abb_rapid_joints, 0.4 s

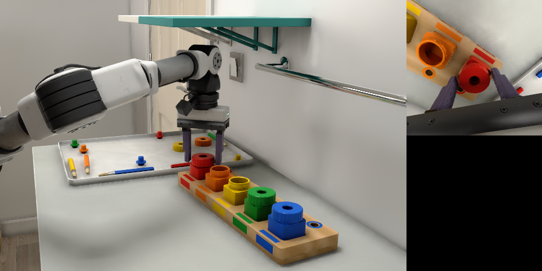R joints 62 114 -83 98 -65 93 166, 727 -76 76, 0 0 -100, -79 61 0, 63. Torso joints 533. Base. Camera 355 -1025 402, 35 90 -26, 93 -36 1
MoveAbsJ [61.9,114.0,-82.8,97.7,-65.2,93.5,165.5], vmax, fine, tool0;
g_MoveTo 62.7;
Set_torso [532.8];
Set_base [0.0,0.0,0.0];

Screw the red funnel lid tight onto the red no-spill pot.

MoveAbsJ [61.7,112.8,-81.8,97.6,-66.1,94.7,155.4], vmax, fine, tool0;
Set_base [-0.1,-0.2,0.0];
